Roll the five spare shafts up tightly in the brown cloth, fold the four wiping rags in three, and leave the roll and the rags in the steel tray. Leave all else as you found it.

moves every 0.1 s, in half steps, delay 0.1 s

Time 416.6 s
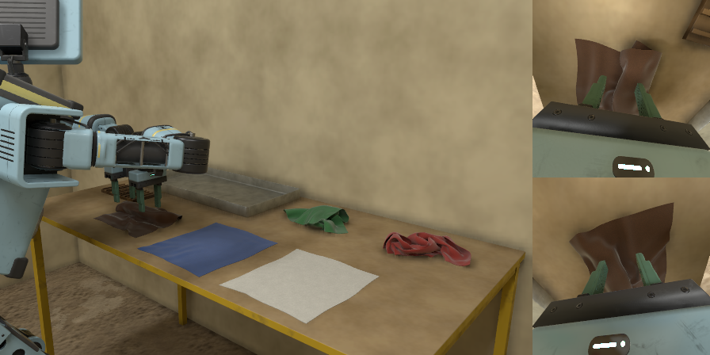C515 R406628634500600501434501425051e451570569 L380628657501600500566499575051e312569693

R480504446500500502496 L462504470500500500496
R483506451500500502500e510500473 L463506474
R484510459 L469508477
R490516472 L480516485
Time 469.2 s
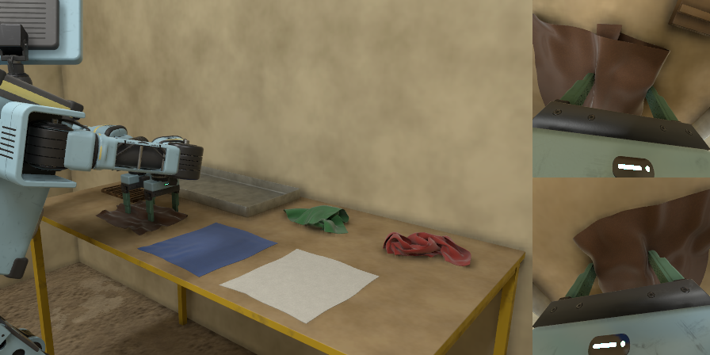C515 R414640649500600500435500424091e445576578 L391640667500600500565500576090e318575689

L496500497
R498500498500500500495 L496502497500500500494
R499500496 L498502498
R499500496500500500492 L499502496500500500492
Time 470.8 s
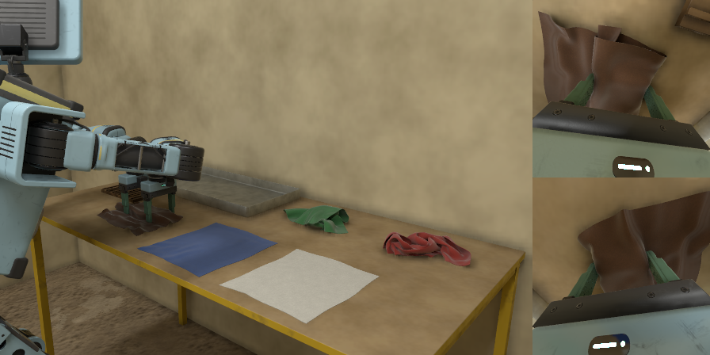C515 R412640646500600500435500424083e446576577 L390640665500600500565500576083e317575690

R498500500 L497502495
R496504497500500500490 L496506497500500502490
R496500497500500500490 L498500500500500500490
R498500498500500500490 L498500498500500500490e500492502
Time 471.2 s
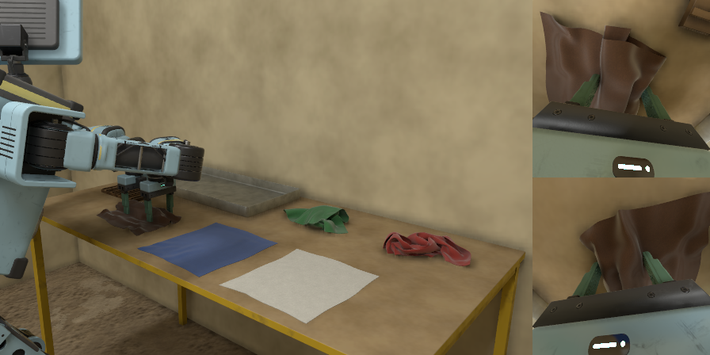C515 R412640646500600500435500424068e446576576 L389640664500600500565500576069e317575690

R498500498500500500490e502492500 L498500498500500500490
R500500500500500500490 L498500498500500500490
hold
hold
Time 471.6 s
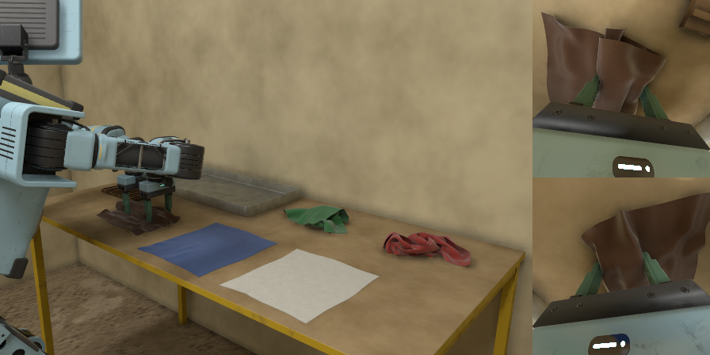C515 R411640646500600499435500424067e446575577 L389640664500600500565500576067e317574690

R500500500
hold
hold
L498500498
hold
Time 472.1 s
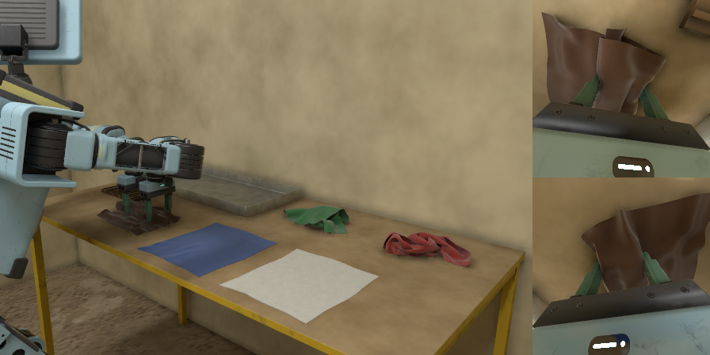C515 R411640646500600499436500424067e446575577 L389640664501600500565500576067e317574690

hold
hold
hold
hold
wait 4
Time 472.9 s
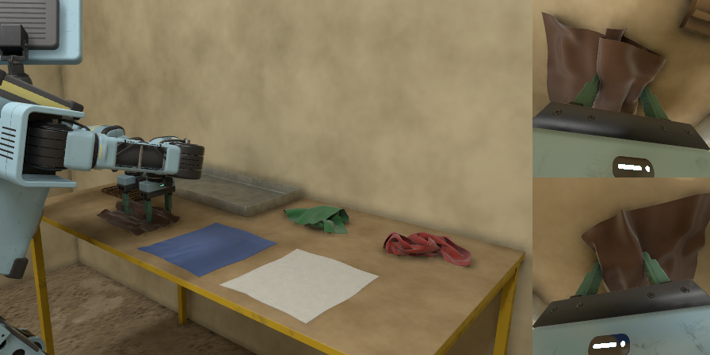C515 R411640645500600499436500424067e446575577 L389640664501600500565500576067e317574690

hold
hold
hold
hold
hold
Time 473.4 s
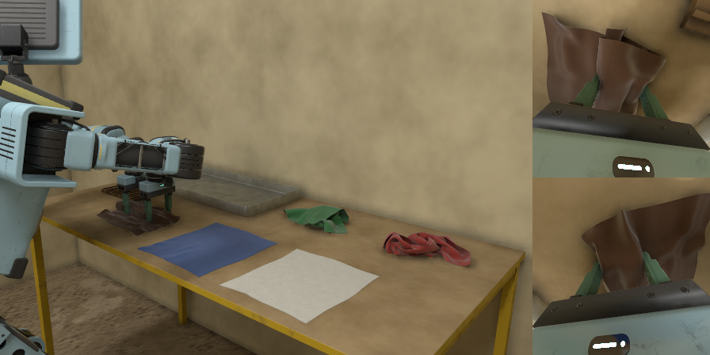C515 R411640645500600499436500424067e446575577 L389640664501600500565500576067e317574690

hold
R500502498500502502490 L500500500498502502490
R498502498
R500500500500500500500
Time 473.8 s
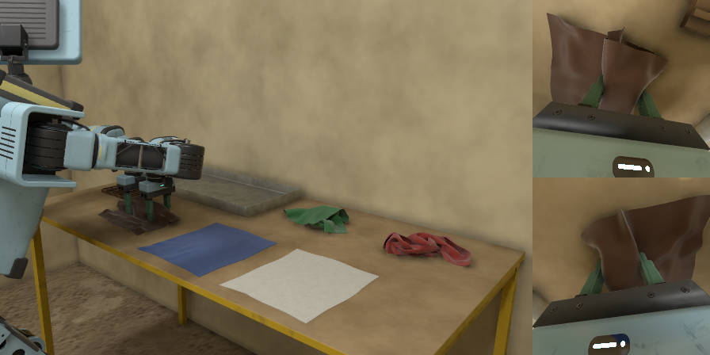C515 R411640645500600500435500424051e446575576 L389640664501600500565499576052e317574690

L498502500
hold
hold
hold
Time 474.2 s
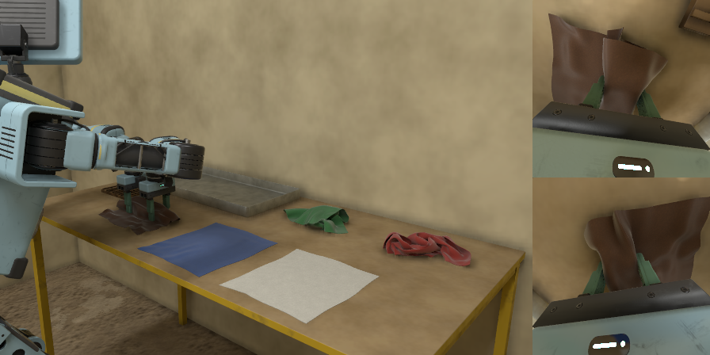C515 R411640645500600500435500424050e446575576 L389640664501600500565499576050e317574690

L500502500500500502496
L500502500500500500509
R500502500 L500502500500500500490
L500502500498500500509
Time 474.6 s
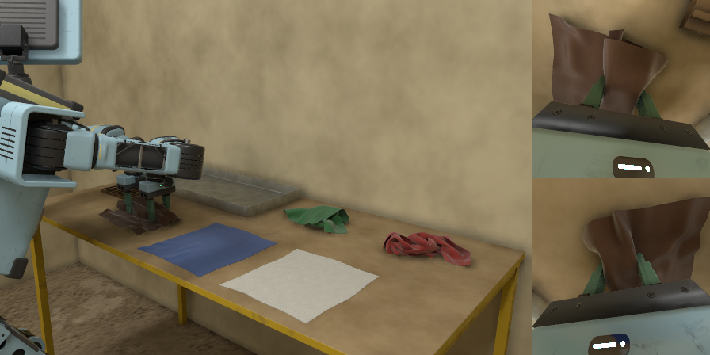C515 R411640645500600500435500424050e446575576 L388640664501600500565499576050e317574690

L500502500498500500490
L500500500500500500500
hold
L500500500500502500509
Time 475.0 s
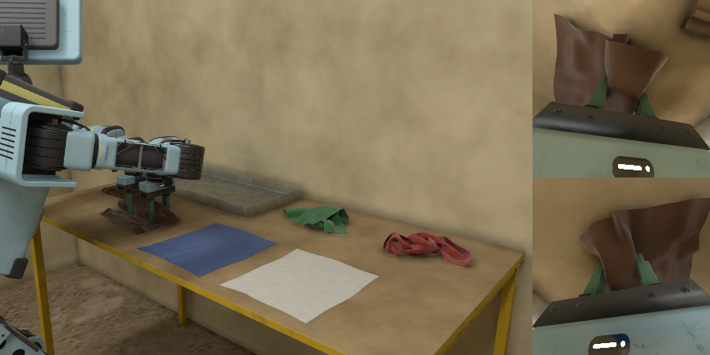C515 R411640645500600500435500424048e446575576 L388640664500600500565500576040e316574690

hold
L500500500500500500500
hold
hold
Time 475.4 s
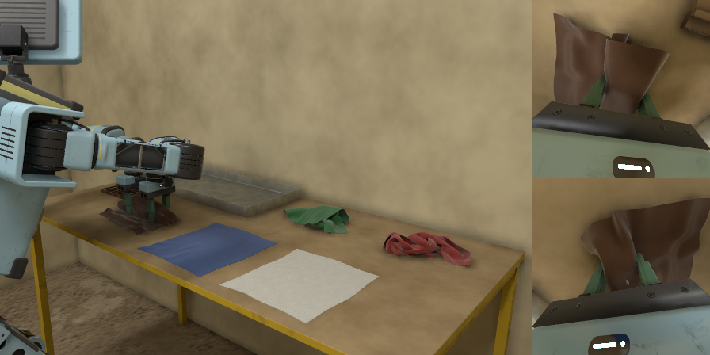C515 R411640645500600500435500424048e446575576 L388640664500600500565500576050e316574690

L500500500500500500497
L500500500500500500496
hold
hold
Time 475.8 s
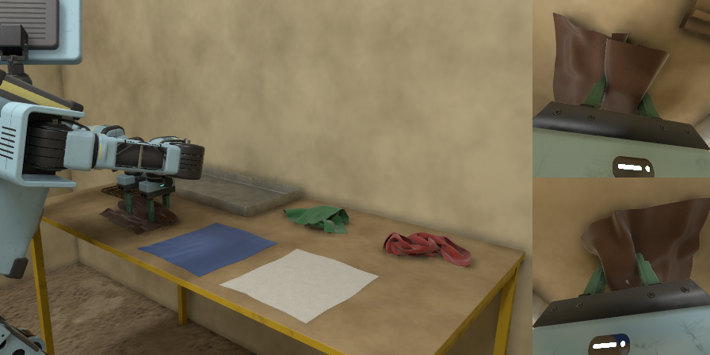C515 R411640645500600500435500424048e446575576 L388640664501600500565500576048e316574690

hold
hold
hold
hold
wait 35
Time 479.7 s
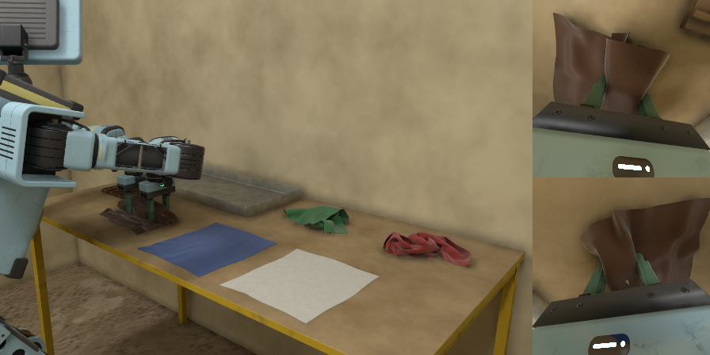C515 R411640645500600500435500424048e446575576 L388640664500600500565500576048e316574690

hold
hold
hold
hold
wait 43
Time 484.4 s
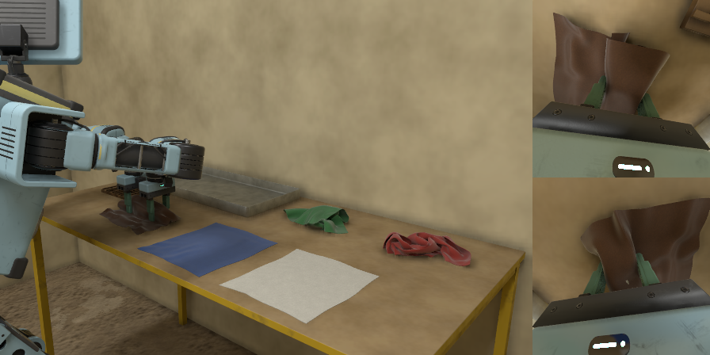C515 R411640645500600500435500424048e446575576 L388640664500600500565500576048e316574690

hold
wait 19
R500500500500500500503 L500500500500500500503
hold
hold
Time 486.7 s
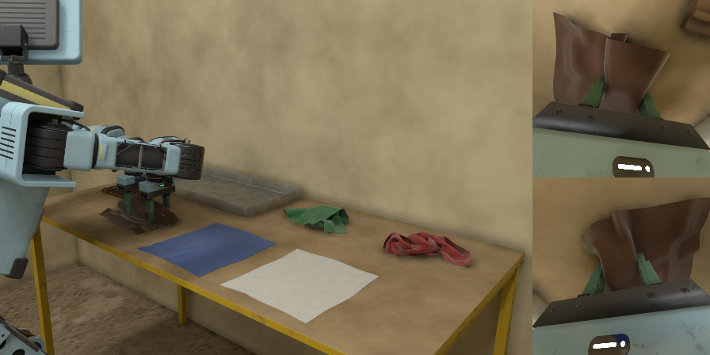C515 R411640645500600500435500424052e446575576 L388640664500600500565500576051e316574690

hold
R500500500500500500505 L500500500500502500505
L502500500
R502500502500500500503 L502500502500500500504
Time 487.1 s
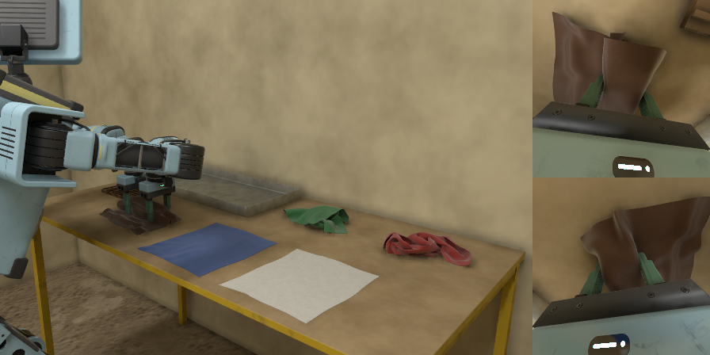C515 R411640645500600500435500424057e446575576 L388640664500600500566500576056e316574690

hold
hold
R500498500
hold
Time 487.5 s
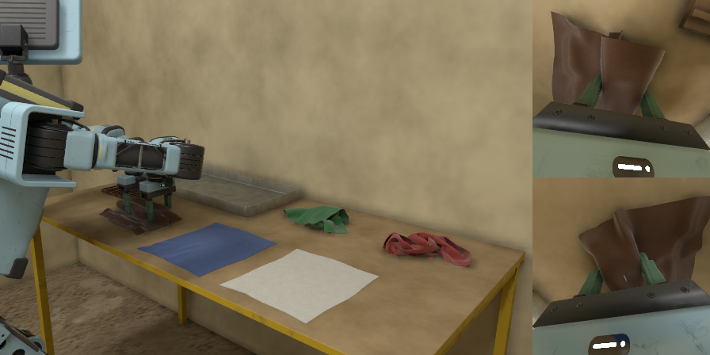C515 R412640646500600500435500424060e446575576 L389640664500600500565500576060e317574690

hold
hold
hold
L500498500
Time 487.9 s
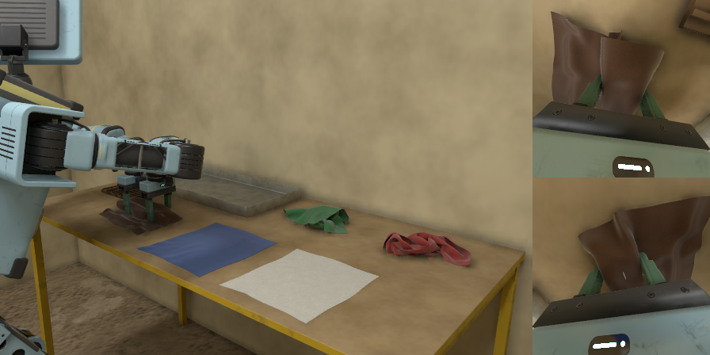C515 R412640646500600500435500424060e446575576 L389640664500600500565500576060e317574690

hold
hold
hold
hold
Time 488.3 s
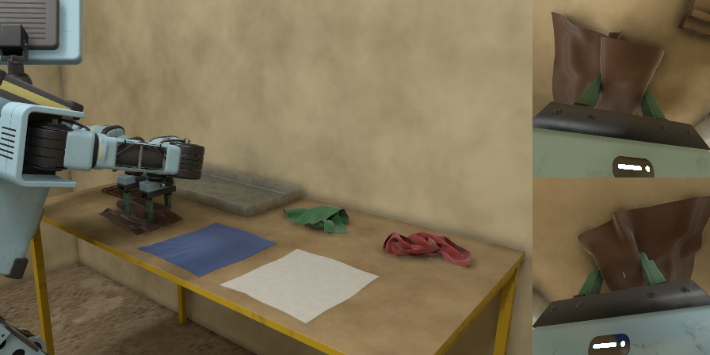C515 R412640646500600500435500424060e446575576 L389640664500600500565500576060e317574690

hold
hold
hold
hold
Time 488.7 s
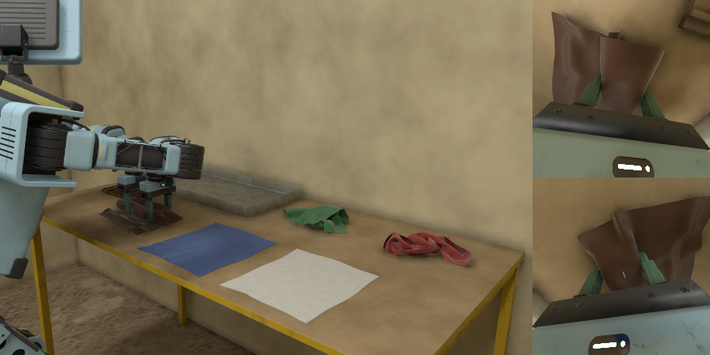C515 R412640646500600500435500424060e446575576 L389640664500600500565500576060e317574690

hold
hold
hold
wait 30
R500500500500500500504
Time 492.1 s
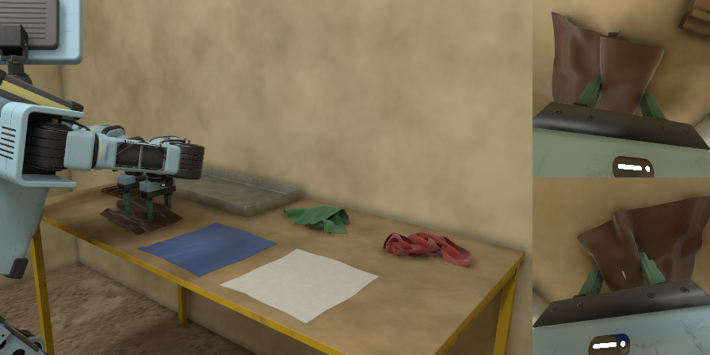C515 R412640646500600500435500424060e446575576 L389640664500600500565500576060e317574690

L502500500500500500503
L502500500500500500506
R502498502 L500498500
R502494502500500500504 L500494502
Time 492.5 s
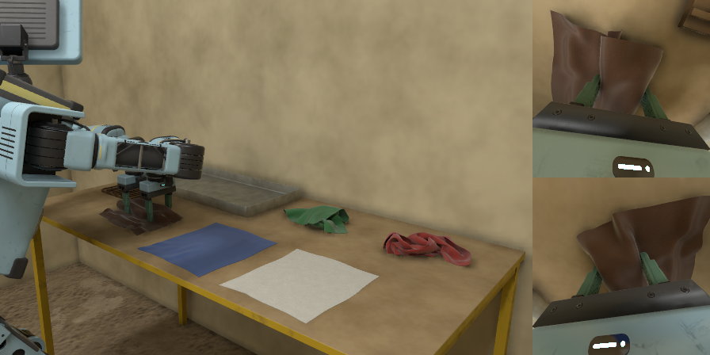C515 R412640646500600500435500424064e446575576 L389640664500600500565500576066e317574690

R500484502 L502486502
R500476500 L502476500
R500472500 L500470500
R500470500 L500468500500500500503
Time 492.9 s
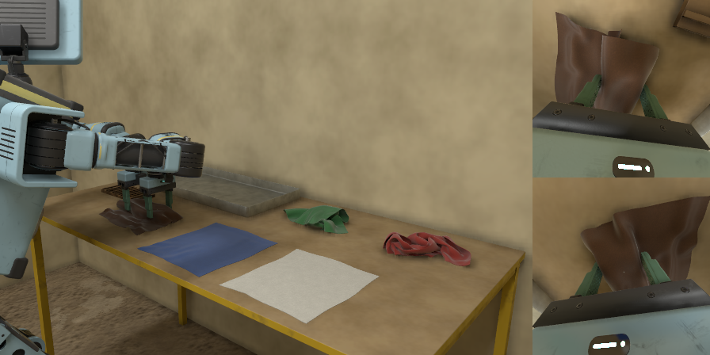C515 R412636646500600500435500424068e446574577 L389636664501600500565500576066e317573690

R502468500 L500468500
R502468500 L500468500
R498470498 L498470500
R497474493500500500495 L494474497500500500493
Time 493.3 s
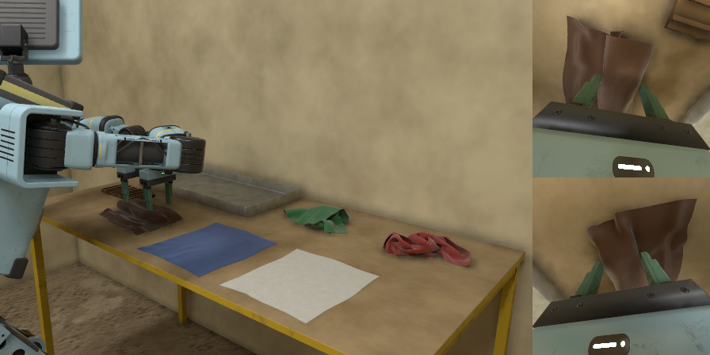C515 R412629646500600500435500424068e447571576 L389629664501600500565500576069e316570691

R495480481 L485482492
R489490466500500500488 L476490486500500500492
R485498453 L468496481
R483502447498500500492e517498470 L463500478500500502493e478496509
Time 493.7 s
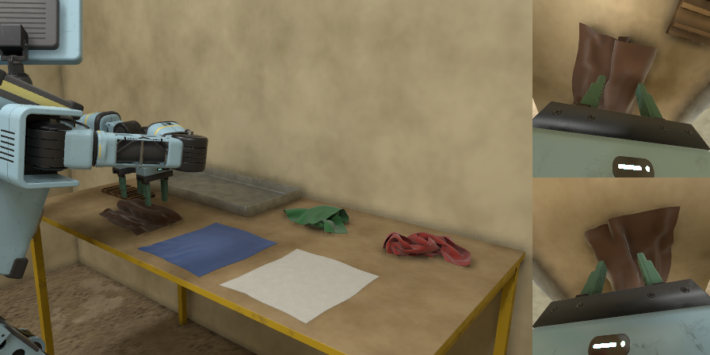C515 R410626641500600501435501424055e449569574 L385626662501600500565499576054e314568692

R482502447e517496470 L461504476e476496509
R482502447500500502496 L459504478500500500495
R485508451 L463506478
R488512460 L470510483
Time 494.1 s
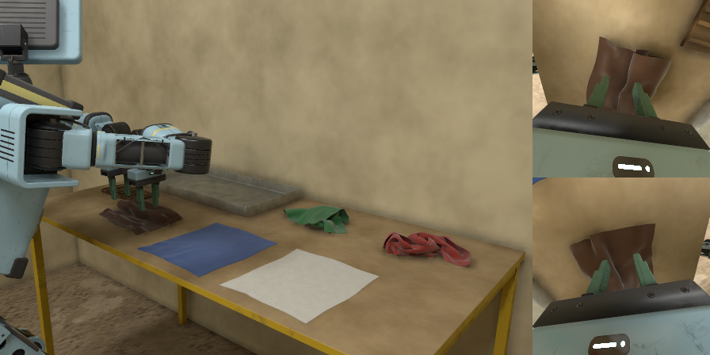C515 R406626629500600500435500424043e452569567 L376626657501600500565499576042e309568694

R492518475 L481518489
R496524487 L491524495
R499522496 L496524497
R500516500 L500516500
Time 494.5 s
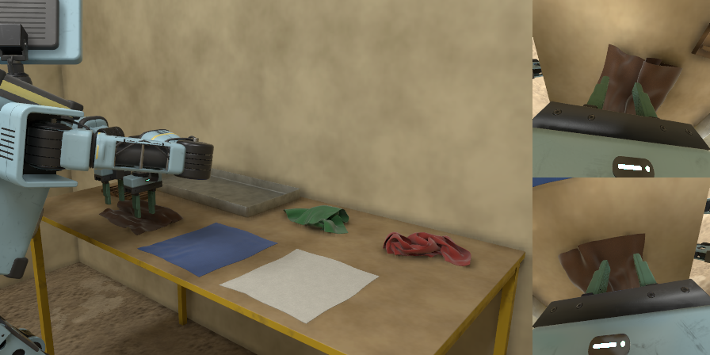C515 R405631624500600500435500424043e453572563 L373630655501600500565500576042e307570695

R500508500 L500508500
L500504500
hold
hold
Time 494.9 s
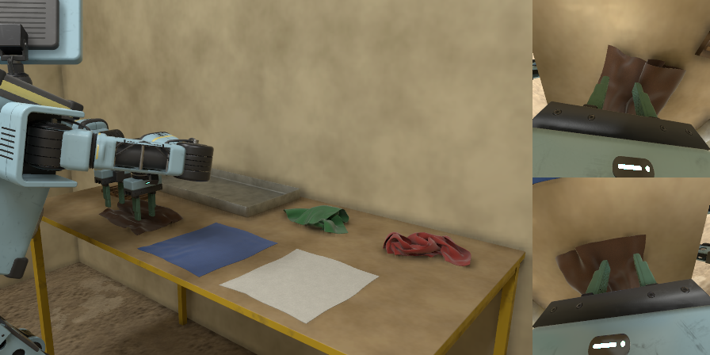C515 R405632624500600500435500424043e453573563 L373632655500600500565500576042e307571695

hold
hold
hold
hold
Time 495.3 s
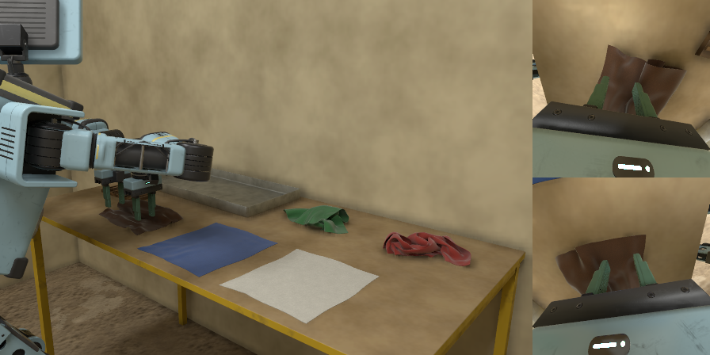C515 R405632624500600500435500424043e453573563 L373632655500600500565500576042e307571695

hold
R498504500 L500504500
R498508498 L498508498
R497514495 L496514497
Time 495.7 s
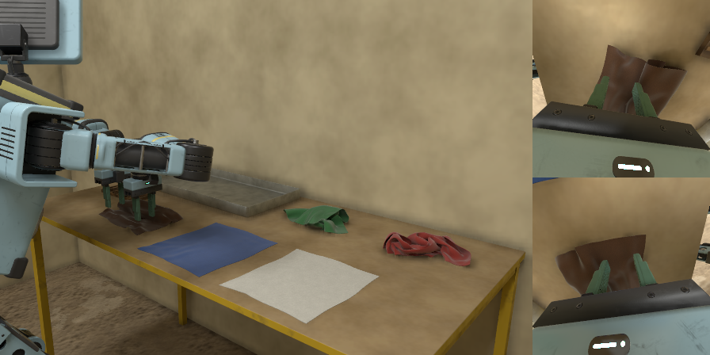C515 R405633624500600500435500424043e453573563 L373632655500600500565500576042e307571695

R495516493 L497516495
R495518493 L497518495
R495518495 L497518495
R495518495 L496518497
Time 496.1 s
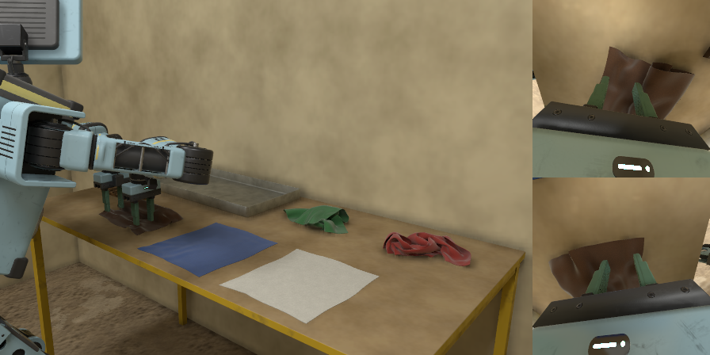C515 R404636623500600500435500424043e453575563 L372636654500600500565500576042e306573694

R495518495 L498518498
R497516495 L498516498
R497512495 L498512498
R498510498 L500508500
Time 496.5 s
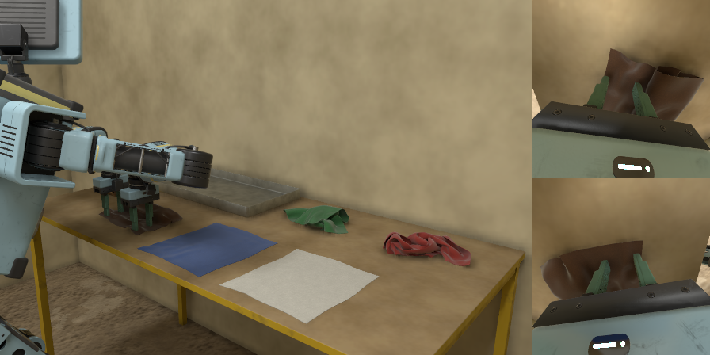C515 R403640622500600500435500424043e452577562 L372640654500600500565500576042e306576694

R500508500 L500508500
R500506500 L500506500
R500504500 L500504500
L500504500
hold
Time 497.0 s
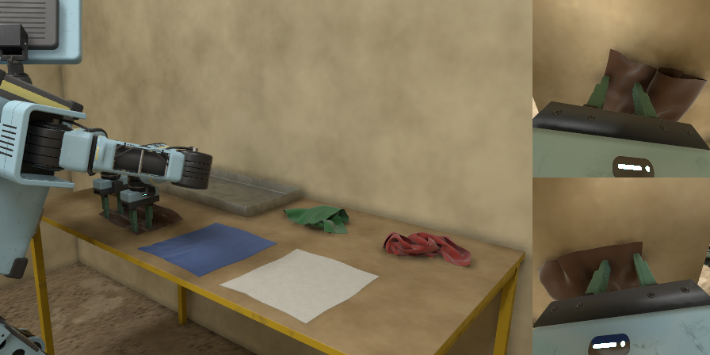C515 R403641622500600500435500424043e452578562 L372641654501600500565500576042e306576694

hold
R500504500500500500496 L500504500500500500496
hold
hold
hold
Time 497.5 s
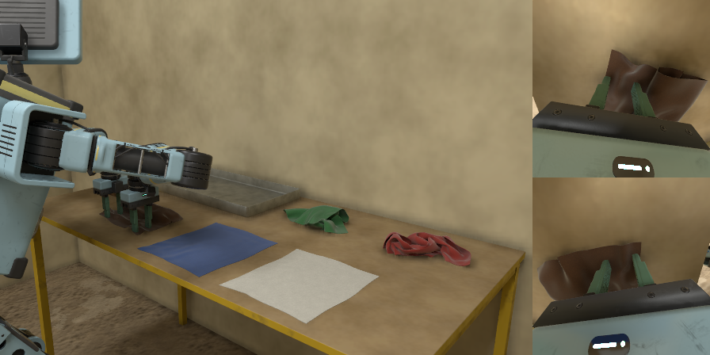C515 R403641622500600500435500424039e452578562 L372641654500600500565500576039e306576694

R502504500500500500494 L500504500500500500495
hold
hold
hold
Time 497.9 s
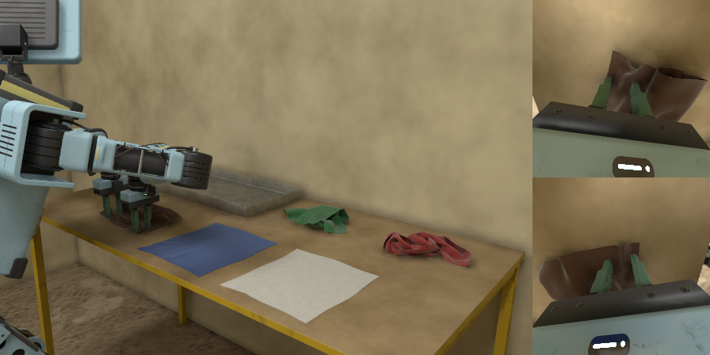C515 R403641622499600500435499424033e452578562 L372641654500600500565500576034e306576694

R500504500500500498496 L500504500500500500495
hold
hold
hold
R502504500500500500495 L500504502500500500495
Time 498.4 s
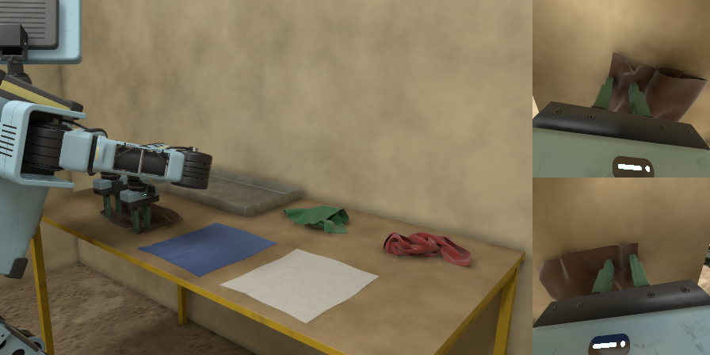C515 R403641622500600500435500424029e452578562 L372641654500600500565500576029e306576694

hold
hold
hold
R500504500500500500495 L500504500500500500495
hold
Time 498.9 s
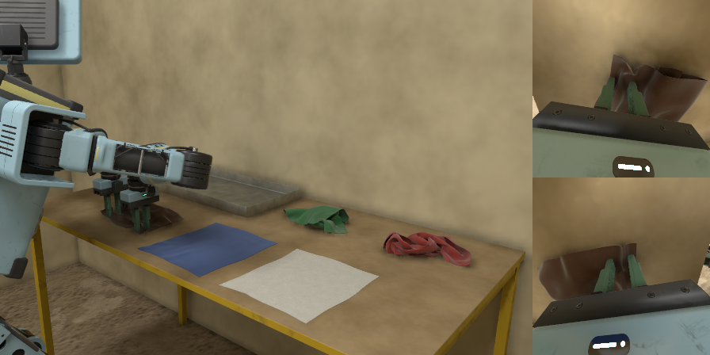C515 R403641622500600500435500424024e452578562 L372641654500600500565500576024e306576694

hold
hold
R502504500500500500495 L500504502500500500496
hold
hold
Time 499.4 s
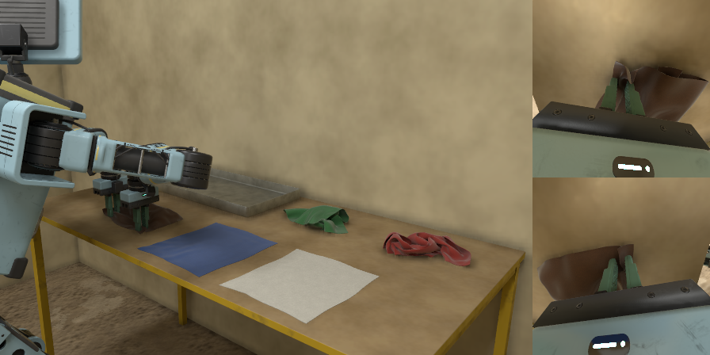C515 R403641622500600500435500424015e452578562 L372641654500600500565500576015e306576694

hold
R500504500500500500496 L500504500500500500495
hold
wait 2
R502504500500500500497 L500504502500500500496
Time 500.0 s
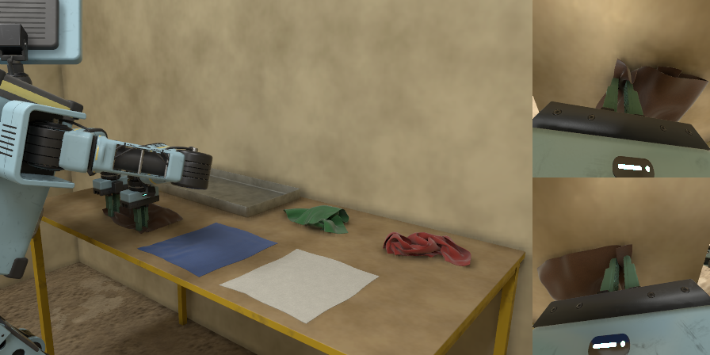C515 R403641622500600500435500424011e452578562 L372641654500600500565500576012e306576694

R502504500500500500497
R502504500500502500503 L500504502500500500503
hold
R500504500500500500497 L500504500500500500497
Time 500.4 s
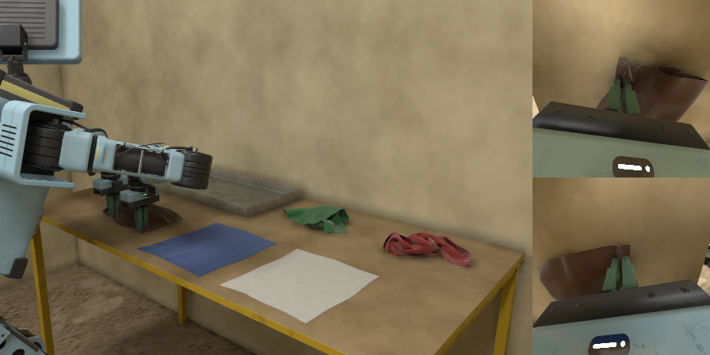C515 R403641622500600500435500424007e452578562 L372641654501600500566500576007e306576694

R500504500 L500504500500500500497
hold
R500504500500500500504 L500504500500500500504
R500504500500500500495 L500504500500500500495
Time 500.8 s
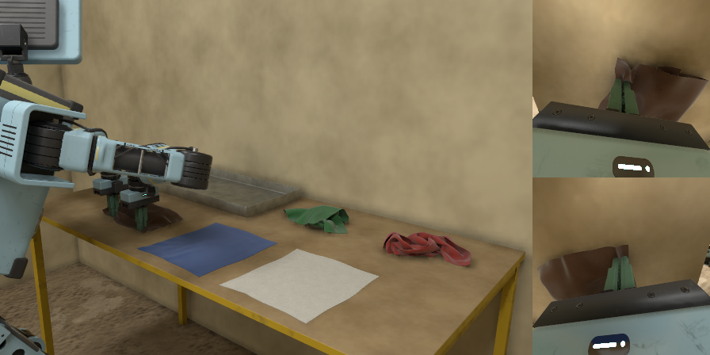C515 R403641622500600500435500424002e452578562 L372641654501600500566500576003e306576694

hold
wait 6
R502502500 L500502500
R502498500 L500498502
R502490502e501488504 L500490502e502488502
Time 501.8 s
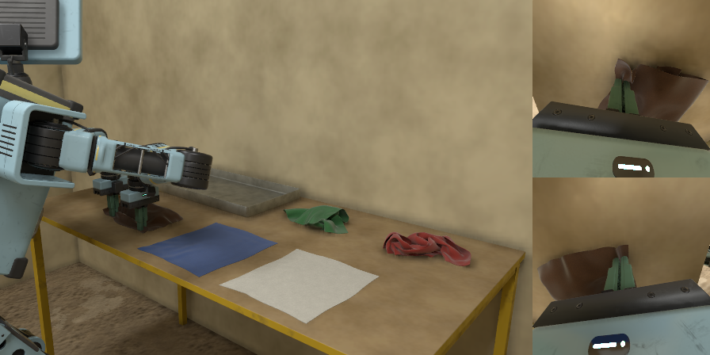C515 R403641622500600500435500424002e452578562 L372641654501600500566500576002e306576694

R502482502 L502482502
R502476502 L502476502
R502474502 L502474502
R505472507 L503472505
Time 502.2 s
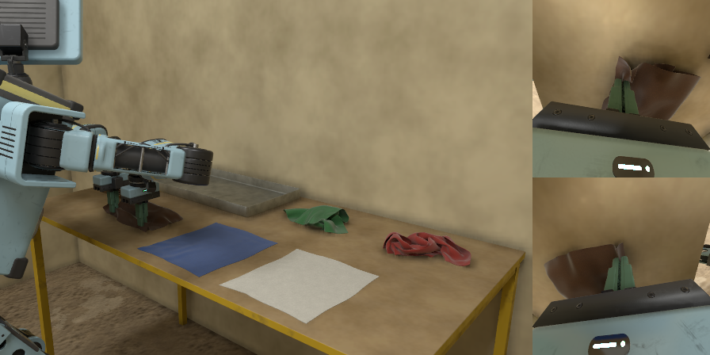C515 R403637622500600500435500424002e453575562 L372637654501600500566500576002e306574694

R509470509 L507470507
R512466514 L510466512
R514464516 L512462514
R517462519 L514462516
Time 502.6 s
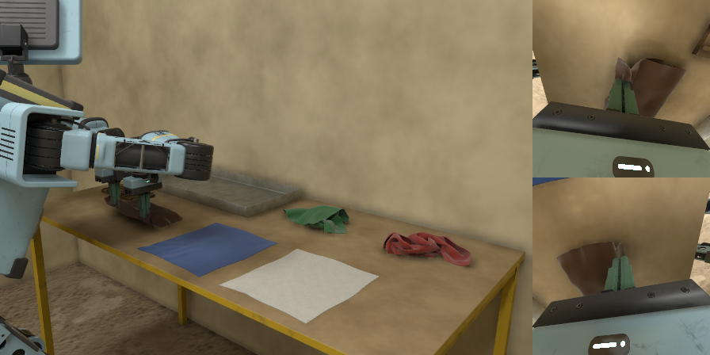C515 R405630625500600500435500424002e453572563 L374630656501600500566500576002e307571695

R519462521 L515460520
R521460523 L515460520
R521460523 L515460520
R521460523 L515460520
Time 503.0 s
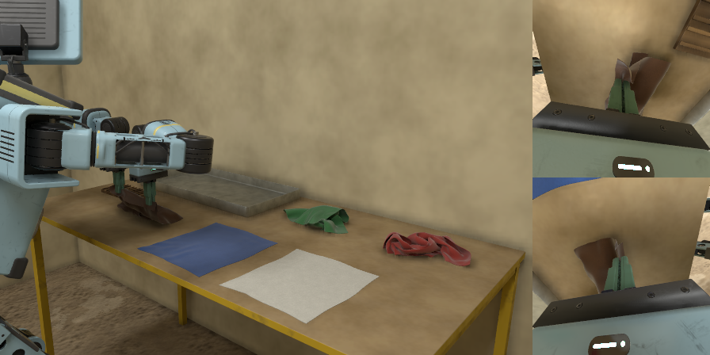C515 R409621629500600500435500424002e453568565 L377621660501600500566500576002e307566695

R521462523 L515462522e508474499
R523468526 L519466525e508474499
R526472528500500498500 L521472525
R528476530e494478515 L524478530
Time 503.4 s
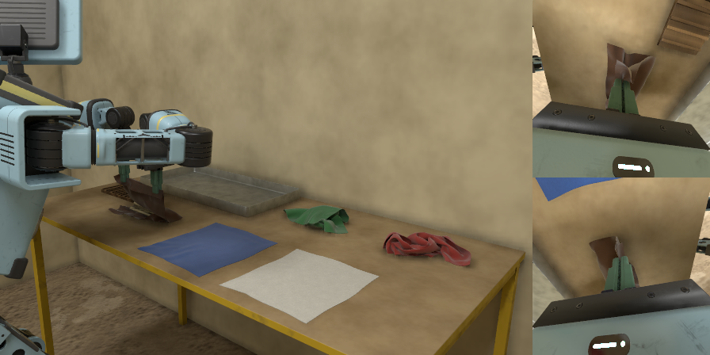C515 R414613635500600500435500424002e453564567 L380613665500600500566500576002e309561695

R529482535 L526482532
R531484537 L527484534
R531486535 L527486534
R533484535 L527484534
